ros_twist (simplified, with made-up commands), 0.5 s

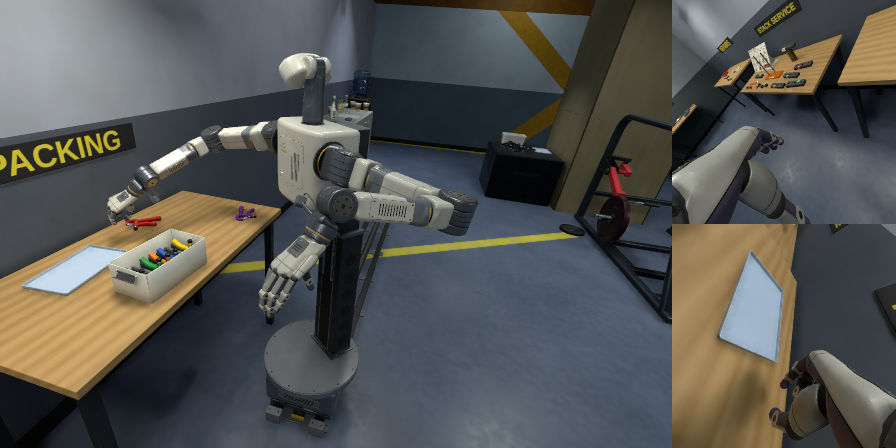R 629 -527 96, 11 -42 -90, 96 29 -1, 17, tips 15 24 124, 15 69 125, 6 44 74, -10 41 66, -21 39 59. L 400 480 303, 0 1 -100, -100 -8 0, 96, tips 15 12 123, 21 -106 124, 4 -106 125, -13 -107 122, -28 -104 102. Base. Camera 688 1000 767, -55 -71 -44, -81 58 7

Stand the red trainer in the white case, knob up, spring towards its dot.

right_twist: {linear: {x: -0.073, y: -0.136, z: -0.041}, angular: {x: 0.09, y: 0.00, z: -0.70}}
right_gripper: {position: 0.017}
right_thumb: {thumb_x: 0.000, thumb_y: 0.000, thumb_z: 0.000}
right_index: {index_x: 0.000, index_y: 0.000, index_z: 0.000}
right_middle: {middle_x: 0.000, middle_y: 0.000, middle_z: 0.000}
right_ring: {ring_x: 0.000, ring_y: 0.000, ring_z: 0.000}
right_little: {little_x: 0.000, little_y: 0.000, little_z: 0.000}
left_twist: {linear: {x: 0.000, y: 0.000, z: 0.000}, angular: {x: 0.00, y: 0.00, z: 0.00}}
left_gripper: {position: 0.096}
left_thumb: {thumb_x: 0.000, thumb_y: 0.000, thumb_z: 0.000}
left_index: {index_x: 0.000, index_y: 0.000, index_z: 0.000}
left_middle: {middle_x: 0.000, middle_y: 0.000, middle_z: 0.000}
left_ring: {ring_x: 0.000, ring_y: 0.000, ring_z: 0.000}
left_little: {little_x: 0.000, little_y: 0.000, little_z: 0.000}
cmd_vel: {linear: {x: 0.000, y: 0.000}, angular: {z: 0.000}}
